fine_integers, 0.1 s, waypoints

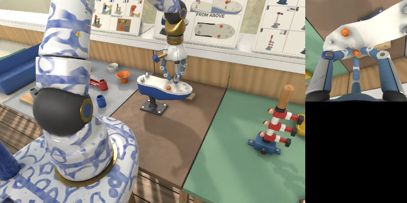R 514 -45 169, -1 1 -100, 81 59 0, 25, tips 0 -20 146, 18 10 146, -18 10 146. Base. Camera -114 -328 589, 67 42 -61, 49 -87 -7
51400,-4494,16881,-14161,-27954,-72,2509,0,-2029,14634,1832,1026,14615,-1753,1032,14647,0,0,0

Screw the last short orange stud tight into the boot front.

51399,-4428,16850,-10014,-29703,-59,2561,0,-2009,14602,1895,998,14614,-1739,1057,14638,36,-48,3
